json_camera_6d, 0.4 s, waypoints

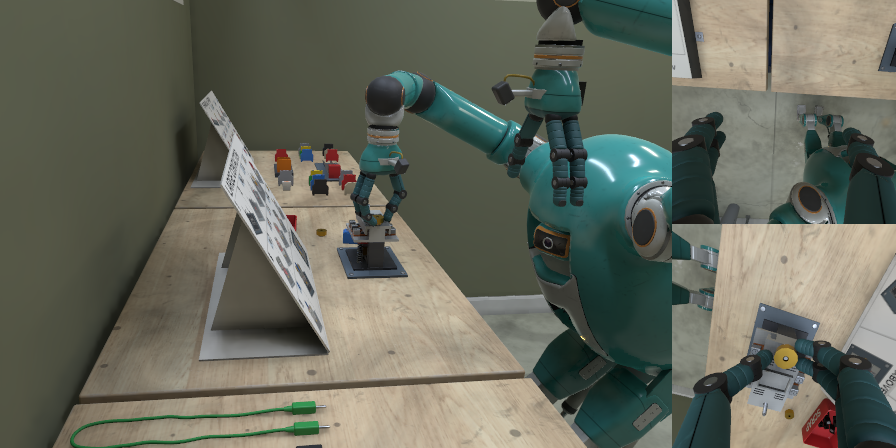R 85 -17 1066, -2 94 33, -87 14 -46, 24, tips 0 -21 145, 12 20 146, -12 20 146. L 279 -60 734, -3 95 32, -15 -32 94, 126, tips 0 75 145, 12 -74 147, -12 -74 147. Base. Camera 443, 3 -95 -32
{"right": {"position": [0.085, -0.017, 1.066], "rotation": [0.484, 0.300, -0.822, -0.875, 0.139, -0.464], "gripper": 0.024, "thumb": [0.000, -0.021, 0.145], "index": [0.012, 0.020, 0.146], "middle": [-0.012, 0.020, 0.146]}, "left": {"position": [0.279, -0.060, 0.734], "rotation": [-0.988, 0.020, -0.151, -0.149, -0.318, 0.936], "gripper": 0.126, "thumb": [0.000, 0.075, 0.145], "index": [0.012, -0.074, 0.147], "middle": [-0.012, -0.074, 0.147]}, "base": [0.000, 0.000, 0.000]}

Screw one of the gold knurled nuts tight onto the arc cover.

{"right": {"position": [0.084, -0.017, 1.067], "rotation": [0.991, 0.066, -0.113, -0.128, 0.324, -0.937], "gripper": 0.024, "thumb": [0.000, -0.021, 0.145], "index": [0.012, 0.020, 0.146], "middle": [-0.012, 0.020, 0.147]}, "left": {"position": [0.279, -0.060, 0.734], "rotation": [-0.988, 0.020, -0.151, -0.149, -0.318, 0.936], "gripper": 0.126, "thumb": [0.000, 0.075, 0.145], "index": [0.012, -0.074, 0.147], "middle": [-0.012, -0.074, 0.147]}, "base": [0.000, 0.000, 0.000]}
